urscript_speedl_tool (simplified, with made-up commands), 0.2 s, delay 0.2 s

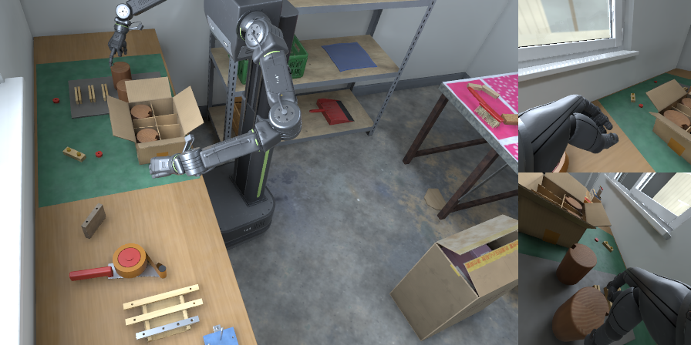R -498 1168 1616, 0 100 0, -32 0 -95, 65, tips 9 -4 104, 17 35 53, 3 112 98, -9 32 50, -18 32 45. L -192 1034 875, -9 82 57, 99 0 16, 7, tips 17 -29 105, 18 -49 105, 3 -49 105, -11 -50 102, -23 -57 92. Base. Camera 1336, 9 76 64, 99 -12 0

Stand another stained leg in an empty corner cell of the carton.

right: speedl(in_tool([0.001, -0.001, 0.076, 0.00, 0.00, 0.00]), a=5)
right: rq_move(51)
right: set_thumb([0.000, 0.000, 0.000])
right: set_index([0.000, 0.000, 0.000])
right: set_middle([0.000, 0.000, 0.000])
right: set_ring([0.000, 0.000, 0.000])
right: set_little([0.000, 0.000, 0.000])
left: speedl(in_tool([0.000, 0.000, 0.000, 0.00, 0.00, 0.00]), a=5)
left: rq_move(229)
left: set_thumb([0.000, 0.000, 0.000])
left: set_index([0.000, 0.000, 0.000])
left: set_middle([0.000, 0.000, 0.000])
left: set_ring([0.000, 0.000, 0.000])
left: set_little([0.000, 0.000, 0.000])
set_base([0.000, 0.000, 0.00])
